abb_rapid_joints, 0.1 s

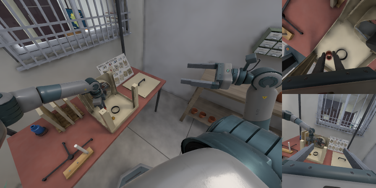R joints -18 42 73 140 -73 77 -18, 374 -436 506, 83 50 -23, 53 -84 9, 128. L joints 86 12 -109 78 -89 70 140, 644 17 144, -2 0 -100, 96 -29 -2, 31. Torso joints 766. Base. Camera 124 -39 774, 61 -33 -72, -47 -88 0
T_ROB_R: MoveAbsJ [-17.5,41.5,72.7,139.6,-72.5,77.4,-17.9], vmax, fine, tool0;
T_ROB_R: g_MoveTo 128.0;
T_ROB_L: MoveAbsJ [85.7,11.8,-108.9,78.1,-89.2,70.0,139.5], vmax, fine, tool0;
T_ROB_L: g_MoveTo 30.8;
Set_torso [765.7];
Set_base [0.0,0.0,0.0];

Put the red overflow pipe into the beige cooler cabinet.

T_ROB_R: MoveAbsJ [-17.5,41.4,72.8,139.6,-72.4,77.4,-18.0], vmax, fine, tool0;
T_ROB_L: MoveAbsJ [80.5,7.1,-110.7,72.4,-93.0,66.3,142.3], vmax, fine, tool0;
T_ROB_L: g_MoveTo 20.8;
